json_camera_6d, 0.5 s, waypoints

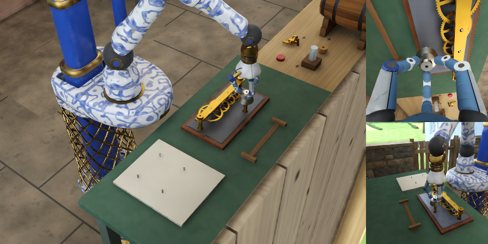R 240 -115 1743, 4 71 70, -20 -68 70, 35, tips 0 -26 147, 22 13 146, -22 12 147. Base. Camera 2094, -4 -71 -70
{"arm": {"position": [0.240, -0.115, 1.743], "rotation": [-0.979, 0.171, -0.114, -0.202, -0.683, 0.702], "gripper": 0.035, "thumb": [0.000, -0.026, 0.147], "index": [0.022, 0.013, 0.146], "middle": [-0.022, 0.012, 0.147]}, "base": [0.000, 0.000, 0.000]}

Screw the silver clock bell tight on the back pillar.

{"arm": {"position": [0.240, -0.116, 1.743], "rotation": [-0.341, 0.672, -0.657, -0.939, -0.214, 0.268], "gripper": 0.035, "thumb": [0.000, -0.026, 0.147], "index": [0.022, 0.013, 0.147], "middle": [-0.021, 0.013, 0.147]}, "base": [0.000, 0.000, 0.000]}
